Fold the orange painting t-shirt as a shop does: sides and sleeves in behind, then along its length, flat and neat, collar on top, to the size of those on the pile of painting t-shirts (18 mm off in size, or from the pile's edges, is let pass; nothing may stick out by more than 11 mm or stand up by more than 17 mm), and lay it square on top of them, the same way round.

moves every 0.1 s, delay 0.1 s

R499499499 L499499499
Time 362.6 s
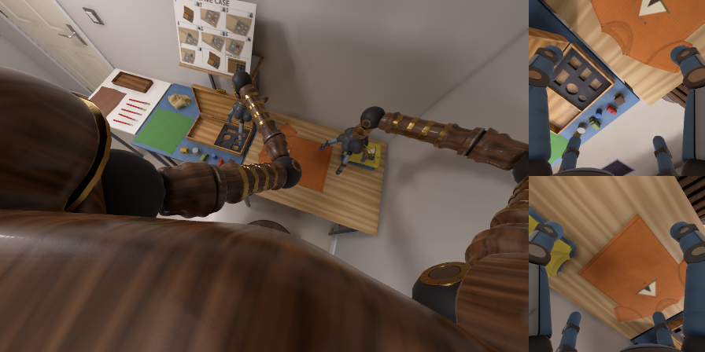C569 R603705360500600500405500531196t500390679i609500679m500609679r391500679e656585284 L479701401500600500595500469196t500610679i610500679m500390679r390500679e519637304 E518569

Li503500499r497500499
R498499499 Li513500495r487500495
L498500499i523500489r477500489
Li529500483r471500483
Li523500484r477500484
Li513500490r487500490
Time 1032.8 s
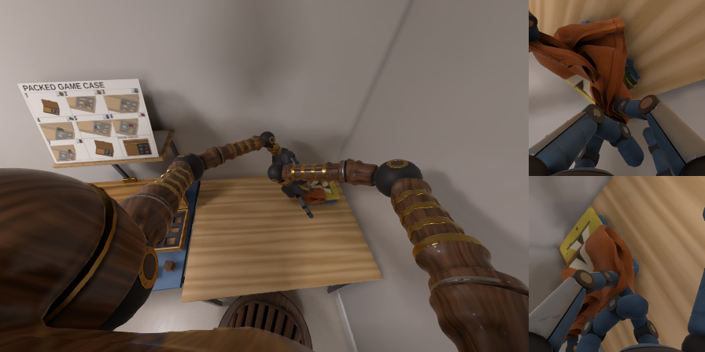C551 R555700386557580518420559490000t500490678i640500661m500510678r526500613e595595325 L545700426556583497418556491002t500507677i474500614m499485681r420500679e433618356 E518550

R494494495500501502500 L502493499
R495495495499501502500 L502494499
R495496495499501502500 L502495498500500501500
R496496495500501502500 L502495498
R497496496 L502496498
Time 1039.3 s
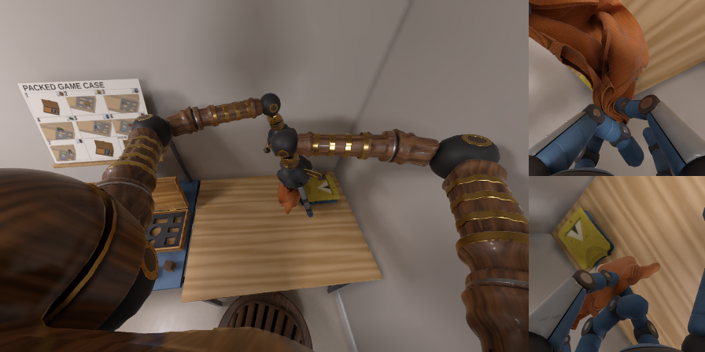C551 R539652364532593516407534484000t500491678i640500661m500510678r526500613e615571321 L532652407535594497407534484002t500507677i474500614m499485681r420500679e413584362 E518550

hold
hold
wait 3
B500500505
B500500517
B500500532
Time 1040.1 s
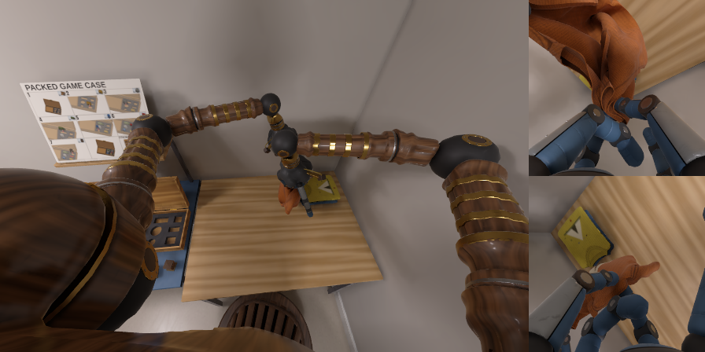C551 R539652364531594516407534484000t500490678i640500661m500510678r526500613e616571320 L532652407535594497407534484002t500507677i474500614m499485681r420500679e414584363 E518550

B500500546
B500500558
B500500565
B500500568
B500500567
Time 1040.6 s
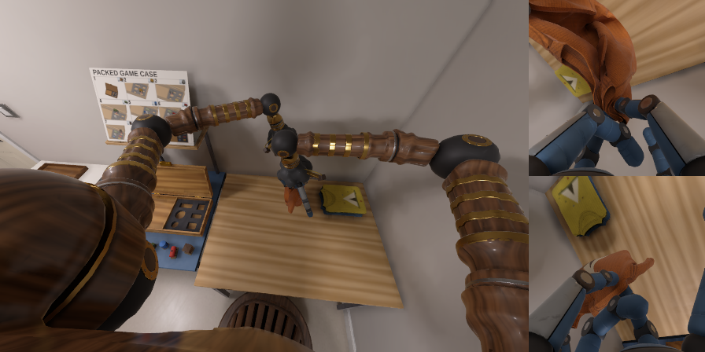C551 R539652363531594516407534484000t500491678i640500661m500510678r526500613e618571317 L532652407535594497407534484002t500507677i474500614m499485681r420500679e417584364 E518550

B500500562
B500500553
B500500541
B500500526
L502499499501500501500
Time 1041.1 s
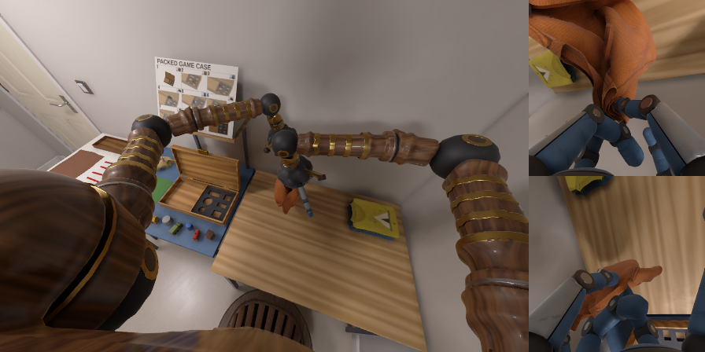C551 R540652364532593516407534484000t500491678i640500661m500510678r526500613e617571320 L532652407536593497408535484002t500507677i474500614m500485681r420500679e415584363 E518550

hold
hold
hold
hold
hold
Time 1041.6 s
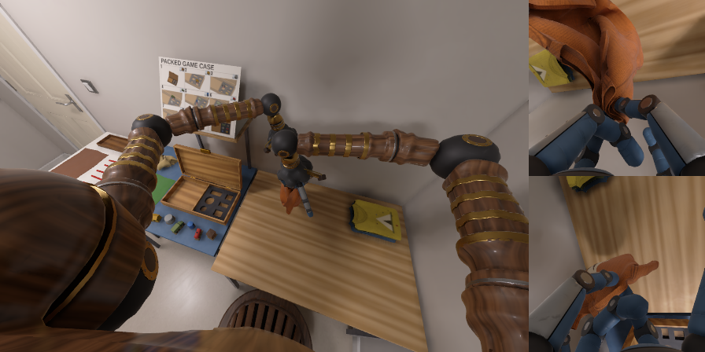C551 R539652364531594516407534484000t500491678i640500661m500510678r526500613e615571321 L532652407535594498407534484002t500507677i474500614m500485681r420500679e413584363 E518550

hold
hold
hold
hold
hold
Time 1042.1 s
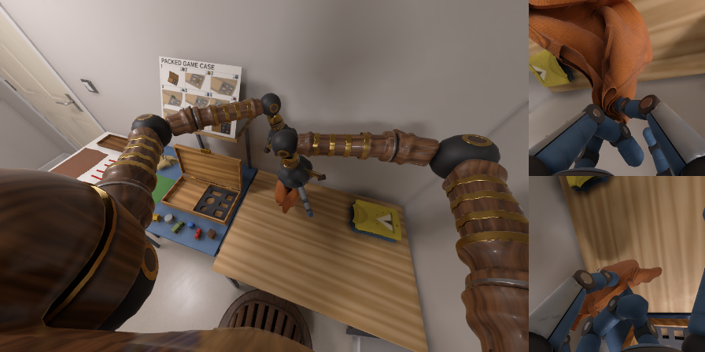C551 R539652364532593516407534484000t500491678i640500661m500510678r526500613e615571321 L532652407535594497407534484002t500507677i474500614m500485681r420500679e413584362 E518550

hold
hold
hold
hold
hold
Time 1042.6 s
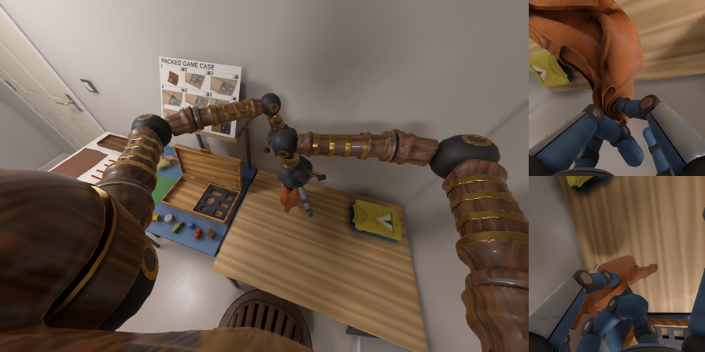C551 R539652364532593516407534484000t500491678i640500661m500510678r526500613e615571321 L532652407535594497407534484002t500507677i474500614m500485681r420500679e413584362 E518550

hold
hold
R502499497500498500500 L499499496500498500500
R503499495500496500500 L497499494500496500500
R504499493500495501500 L496499492500495501500
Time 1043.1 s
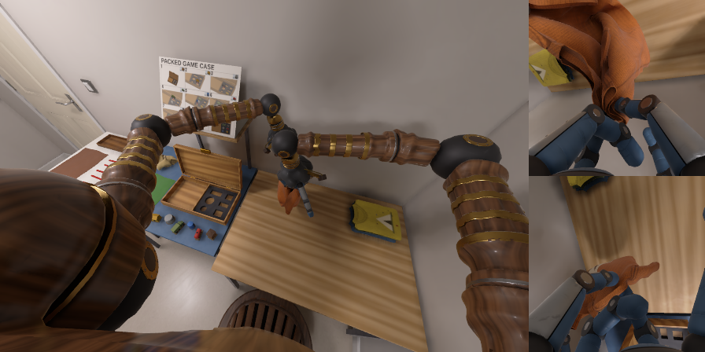C551 R540652363531593517408534482000t500491678i640500661m500510678r526500613e616571320 L531652406535594498408534482002t500507677i474500614m500485681r420500679e413584362 E518550

R505499493500494501500 L496499491500494501500
R506499493500494501500 L496499491500493501500
R506500492500493501500 L495499490499493501500
R506500492500493501500 L495499489499493501500
R506500491499492501500 L495499487500493501500
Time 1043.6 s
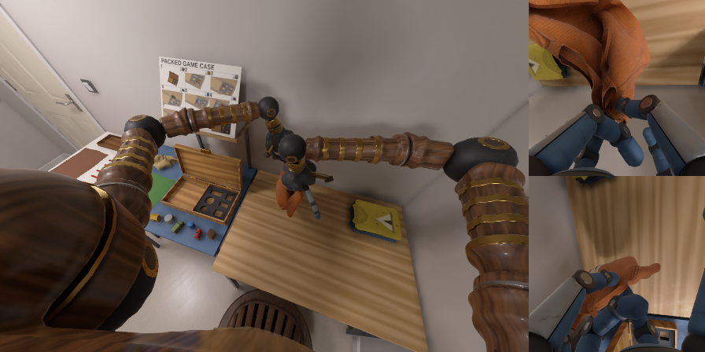C551 R542652360527594520410532471000t500491678i640500661m499510678r526500613e621571318 L528652402533594502410532471002t500507677i474500614m500485681r420500679e409584361 E518550

R507500491499491501500 L494499487500492501500e494497498
R507500491500491501500 L494499486499491501500e493496498
R508499491500491501500 L494499485499490501500
R508500491499491501500 L493500484499490501500
R507500491499490501500 L493500484499491501500
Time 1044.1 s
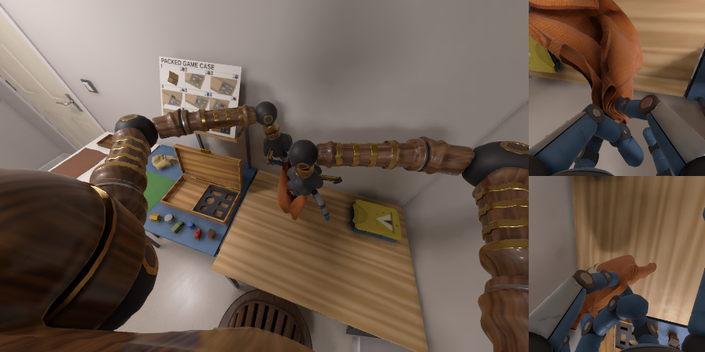C551 R545652356522595524416531455000t500491678i640500661m499510678r526500613e628570313 L525652396531595507416531455002t500507677i474500614m500485681r420500679e404583359 E518550

R507500491499490501500 L494500483499491502500
R507500492500490501500e514497489 L494500482499490502500
R507500492500490501500e514495489 L494500482500489501500
R507500491499490501500 L494500481499490501500
R506501491498490501500 L494500481499490501500e499499499
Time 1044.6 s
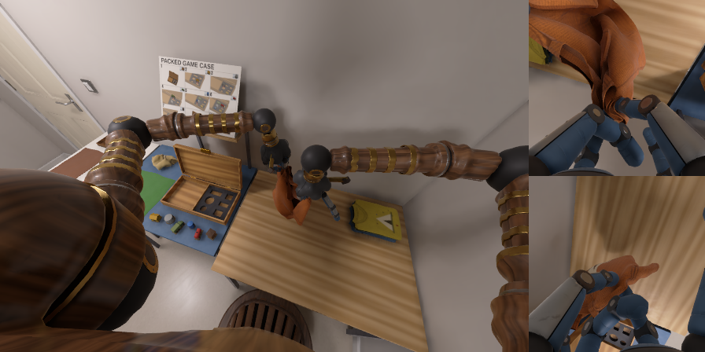C551 R549652353516595526426529440000t500491678i640500661m499510678r526500613e636567307 L521652387527595511426529439002t500507677i474500614m500485681r420500679e400582357 E518550

R507501492499490501500 L494501482499490501500
R506501492499490502500 L495501481499490502500
R506501492499490502500 L495501481499490502500
R505501493499490501500 L496501481499491501500
R505502493499490501500 L495502481499491501500
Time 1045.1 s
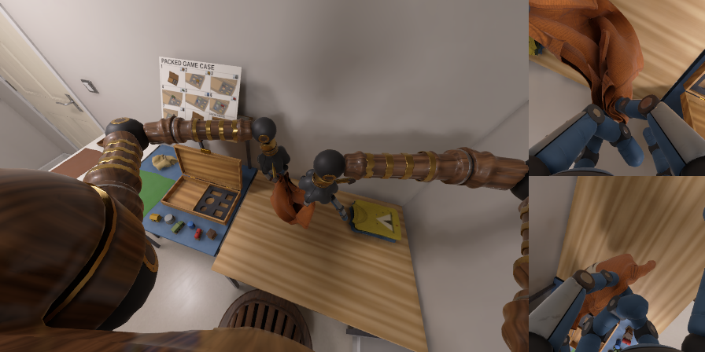C551 R552654349508596527438526426000t500491678i640500661m499510678r526500613e643567301 L517653377523596514438526426002t500507677i474500614m501485681r420500679e398584356 E518550

R504502493499491501500 L495502481498491501500
R504502494499492501500 L496502482499491501500e502501501
R504502494499492500500 L497502483499492501500
R503503494499492500500 L497502483499492501500
R503503494499492501500 L497502485499492501500
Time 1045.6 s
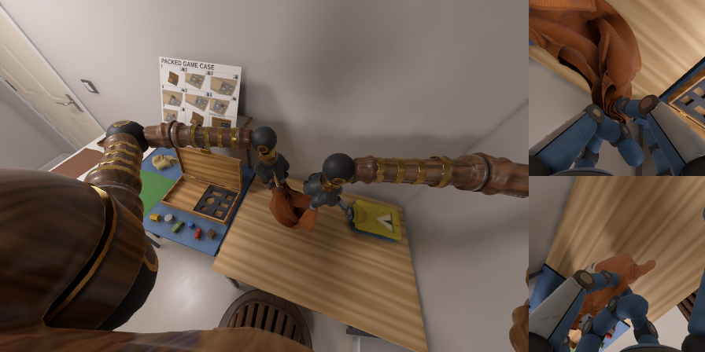C551 R554655346503597526452524416000t500491678i640500661m499510678r526500613e648567296 L515655368519597516451523416002t500507677i474500614m501485680r420500679e397585356 E518550

R503502495499493501500 L498502485499493500500
R502502495499494501500 L498502486499494500500
R501502495499494500500 L498502487499495501500
R501502495500495500500 L498502488499495501500
R501501496500495500500 L498502488499495500500
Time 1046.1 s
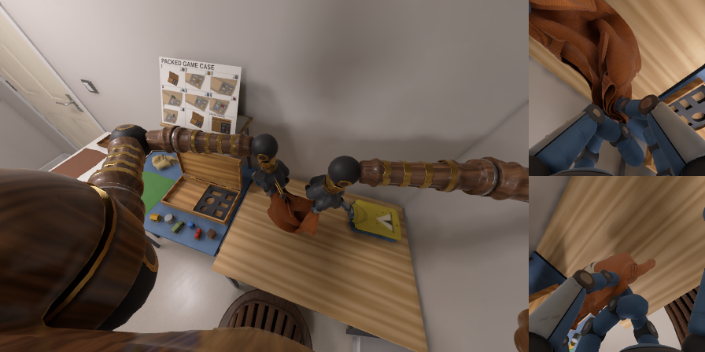C550 R555657344499597524463522410000t500491678i640500661m499510678r526500613e651567293 L514656361516597516462521410002t500507677i474500614m501485680r420500679e398589356 E518550

R502501496499496501500 L498502489500495500500
R502501497499497501500 L499501491500496501500
R501501497500497500500 L500501493499497501500e503498503
L500500495e500500501
R500500499500499500500 Le500501500
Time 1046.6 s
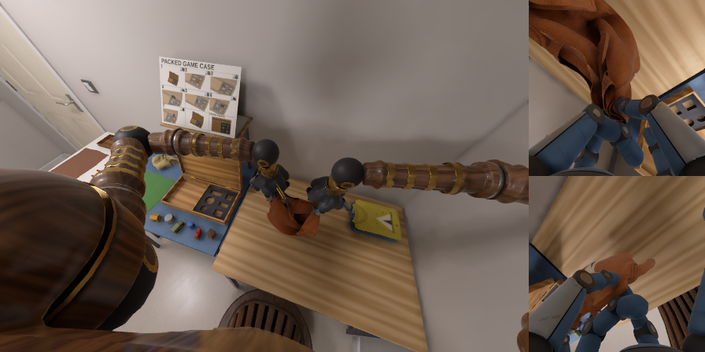C550 R555658343496597523469521407000t500491678i640500661m499510678r526500613e652567290 L513658357514598516469520407002t500507677i474500614m501485680r420500679e399590356 E518550

hold
hold
hold
L500499499
hold
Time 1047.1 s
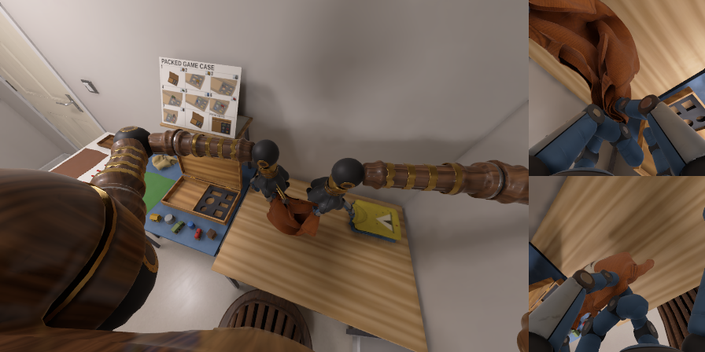C551 R555658343496597523469521407000t500491678i640500661m499510678r526500613e653567290 L513658357514598516469520407002t500507677i474500614m501485680r420500679e399591356 E518550

L500499500
hold
hold
hold
hold
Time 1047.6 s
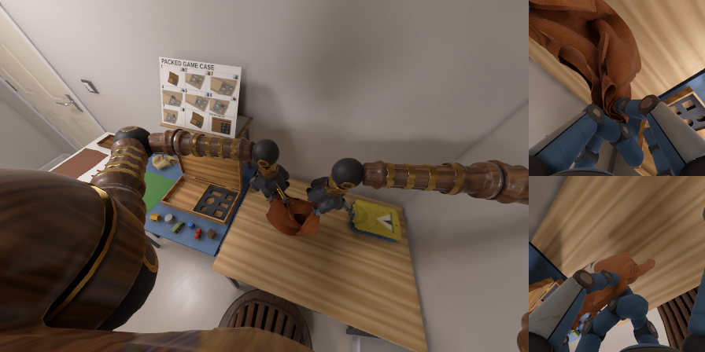C551 R555658343496597523469521407000t500491678i640500661m499510678r526500613e653567290 L513658357514598516469520407002t500507677i474500614m501485680r420500679e399590356 E518550

hold
hold
hold
hold
hold
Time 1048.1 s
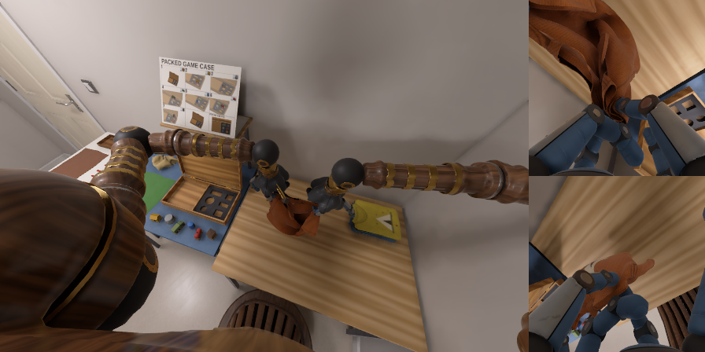C551 R555658343496597523469521407000t500491678i640500661m499510678r526500613e653567290 L513658357514598516469520407002t500507677i474500614m501485680r420500679e399590356 E518550

hold
hold
R499504497 L499504498m499511494
R499509496 L499509497
R499511496 L499511496501500499500
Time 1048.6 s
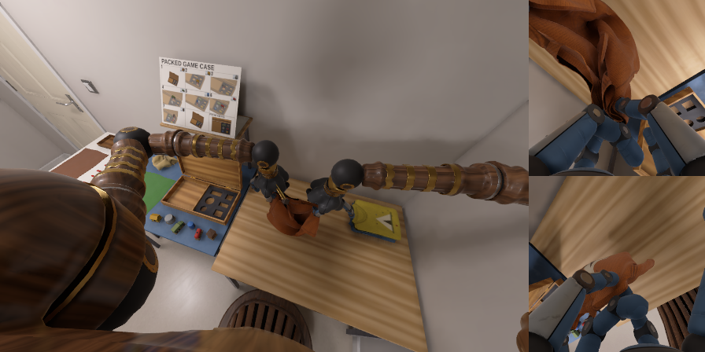C550 R555660342496597523469521407000t500491678i640500661m499510678r526500613e652567290 L513659357514598516469520407002t500507677i474500614m501485680r420500679e399591356 E518550

R499511497 L499511496
R499512497 L499512497
R499512497 L499512497
R499512498 L499512497e502505499
R500513497 L500512498e503503500
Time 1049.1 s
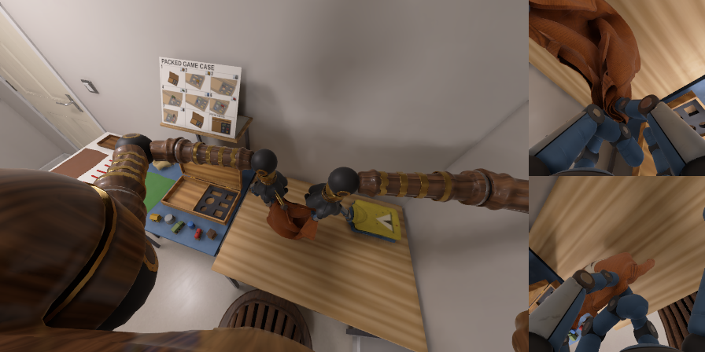C550 R555666342496597523469521407000t500491678i640500661m499510678r526500613e652572291 L512666356515597517469521407002t500507677i474500614m501485680r420500679e398596354 E518550

R500513497 L500513498
R500512499e499506501 L500513498
R500513499e498505502 L499513498
R500513499 L499513499
R500513499 L500513500
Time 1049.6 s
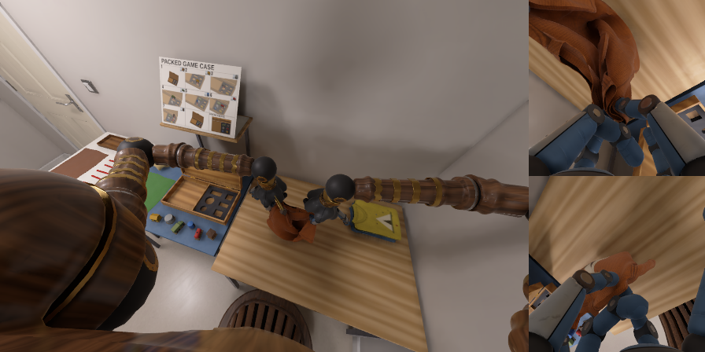C550 R555674341496597523469521407000t500491678i640500661m499510678r526500613e651576291 L512674355515597517469521407002t500507677i474500614m501485680r420500679e398599353 E518550

R500514500 L501514500
R501514503500500500500 L501514503
R502514506 L502514506499500501500
R503514509499500500500 L503513509
R504513511499500501500 L504513511499500500500
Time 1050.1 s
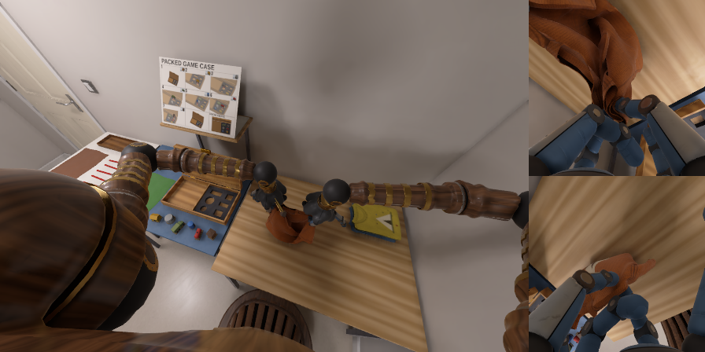C550 R555682344496597522469520407000t500491678i640500661m499510678r526500613e650581292 L513682358514598516469520407002t500507677i474500614m501485680r420500679e399603352 E518550

R505512513499500501500 L504512513498499500500e508501503
R505511513499500500500 L505511513
R505509513498500500500 L505509514499500500500
R504508514 L504508514499500501500
R504507514499500501500 L504506514499500501500
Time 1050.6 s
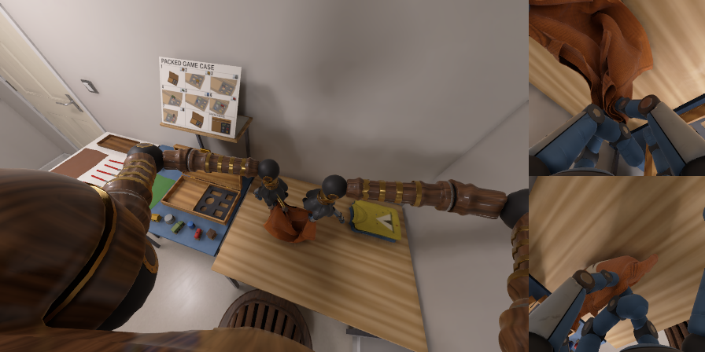C551 R558689351495598519469516406000t500491678i640500661m499510678r526500613e648584293 L515689366513598513469517406002t500507677i474500614m501485680r420500679e402604353 E518550

R505506515499500501500 L505506515499500500500
R506505516499500501500 L506505516499500500500
R506505517499500501500 L506505517498500501500
R506505518498500501500 L506505518e512498506
R506504518498500500500 L505505518498500500500e510498505
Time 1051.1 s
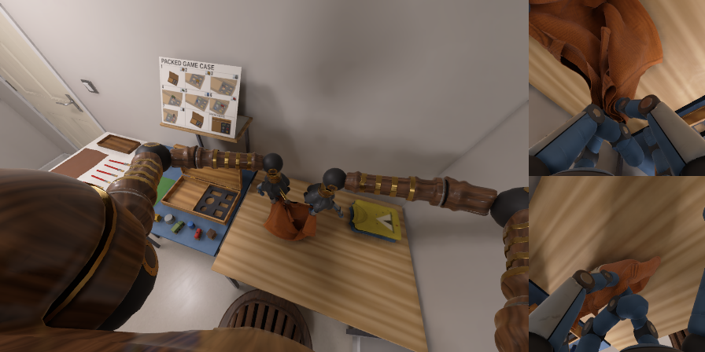C551 R561693361494599516469513406000t500491678i640500661m499510678r526500613e646586295 L518692375512599510469513406002t500507677i474500614m501485680r420500679e407605355 E518550

R506504518499500500500 L505504517e512499505
R506505517499500501500 L505505517499500501500
R506506516498500501500 L505505517499500501500
R506506516 L506506516498500500500
R506507516499500500500 L505507516498500500500
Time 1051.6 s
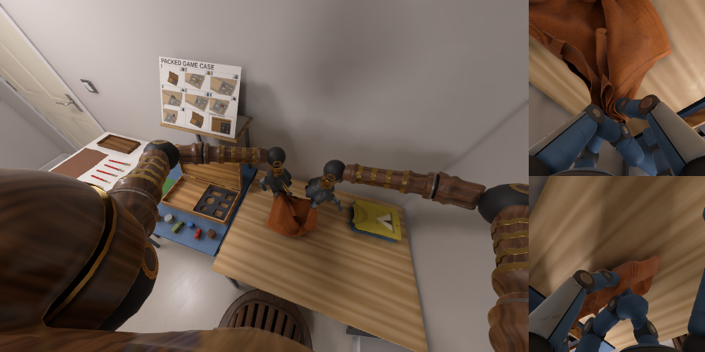C551 R564696371493599512469509405000t500491678i640500661m499511678r526500613e643587298 L521696385511599506468509406002t500507677i474500614m501485680r420500679e413605357 E518550

R505508515498501501500e490506508 L505508515498500501500
R505509514498501501500e489505509 L505509514
R506509514498500500500 L504509514498500500500
R505509513498500501500 L504509514498500500500
R504510513498500501500 L504510514498500501500
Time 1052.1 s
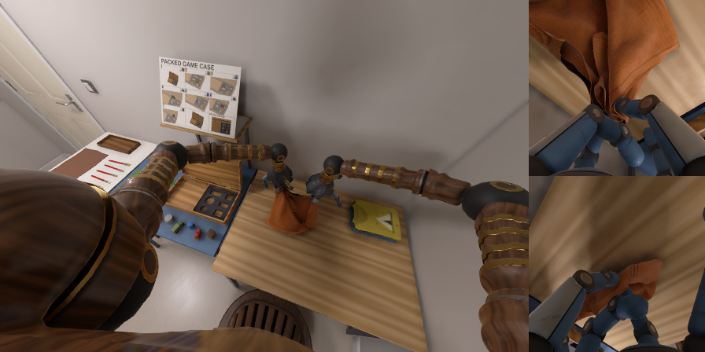C551 R567701379491599507469504405000t500491678i640500661m499511678r526500613e638590302 L524701394510600501468504405002t500507677i474500614m501485680r420500679e420607358 E518550

R505511512 L504510512498500501500
R505510512499500500500 L504510512e517503503
R504510512499500500500 L504510512499500501500e518502503
R504510512499500500500 L503510512e518503502
R503509511 L504510511
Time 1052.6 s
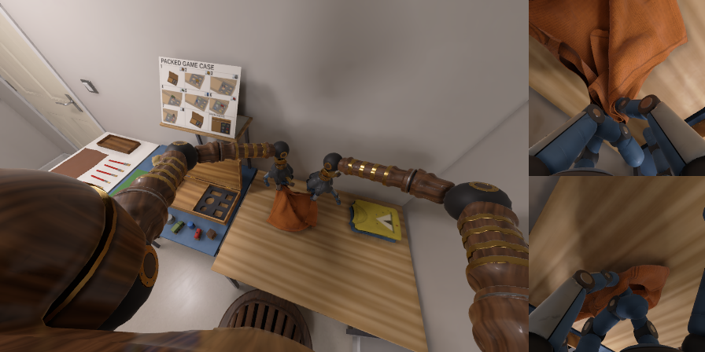C551 R569707386490599504469501405000t500491678i640500661m499511678r526500613e632595305 L526707401508600497468500405002t500507677i474500614m501485680r420500679e428608360 E518550

R504509511500500500500 L504509511
R503510510 L504509510
R503509509 L503509510
R504509509 L502509509
R503509509 L503509508500500500500
